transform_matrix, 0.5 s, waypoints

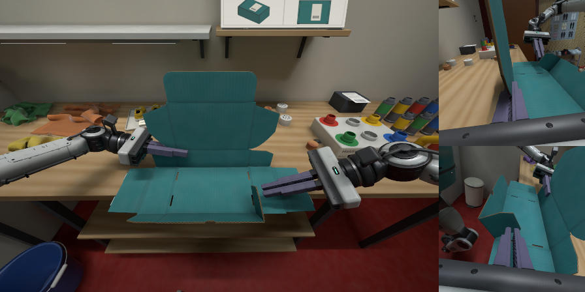R 383 -82 864, -6 86 -50, 98 15 15, 6. L 480 171 874, 13 -97 -20, -99 -15 6, 3. Base. Head 8 42. Camera 153 12 1212, 74 10 -67, 14 -99 0
right matrix: -0.206 0.977 -0.055 0.383 0.483 0.151 0.862 -0.082 0.851 0.151 -0.503 0.864; gripper: 0.006
left matrix: 0.090 -0.987 0.132 0.480 -0.190 -0.147 -0.971 0.171 0.978 0.062 -0.200 0.874; gripper: 0.003
base: 0.000 0.000 0.000
head: 0.140 0.732

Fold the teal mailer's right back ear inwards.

right matrix: -0.824 0.551 -0.128 0.436 0.239 0.544 0.804 -0.126 0.513 0.632 -0.580 0.869; gripper: 0.001
left matrix: 0.085 -0.987 0.139 0.481 -0.197 -0.153 -0.968 0.170 0.977 0.055 -0.208 0.874; gripper: 0.000
